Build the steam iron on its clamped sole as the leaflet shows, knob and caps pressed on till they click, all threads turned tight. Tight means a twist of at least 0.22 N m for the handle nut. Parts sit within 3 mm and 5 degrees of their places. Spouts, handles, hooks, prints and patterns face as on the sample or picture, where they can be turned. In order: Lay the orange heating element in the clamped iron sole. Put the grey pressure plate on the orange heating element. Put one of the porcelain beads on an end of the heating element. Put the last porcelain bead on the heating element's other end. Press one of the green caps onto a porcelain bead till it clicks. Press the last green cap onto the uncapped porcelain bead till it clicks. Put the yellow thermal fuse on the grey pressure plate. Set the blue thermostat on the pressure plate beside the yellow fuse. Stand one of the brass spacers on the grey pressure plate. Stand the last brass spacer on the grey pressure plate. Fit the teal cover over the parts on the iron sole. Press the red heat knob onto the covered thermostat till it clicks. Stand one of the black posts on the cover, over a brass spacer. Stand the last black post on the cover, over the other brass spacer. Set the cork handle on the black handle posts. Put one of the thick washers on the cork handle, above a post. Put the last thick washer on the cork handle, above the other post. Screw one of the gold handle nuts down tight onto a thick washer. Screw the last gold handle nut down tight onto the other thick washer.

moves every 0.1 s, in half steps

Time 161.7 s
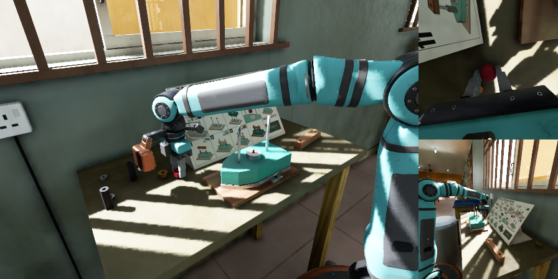C526 R469603408500600500563500423032

R535394495
R562386494
R583392493
R602404499
R613418505
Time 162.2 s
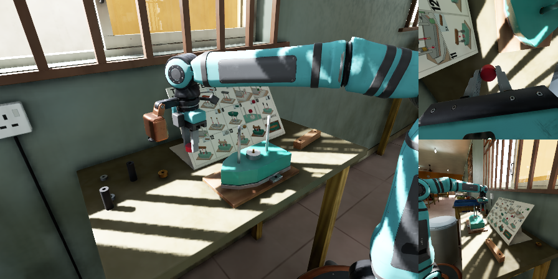C526 R483579407499600500564500423032

R621430514
R624438519
R625448518
R625458509
R614480493
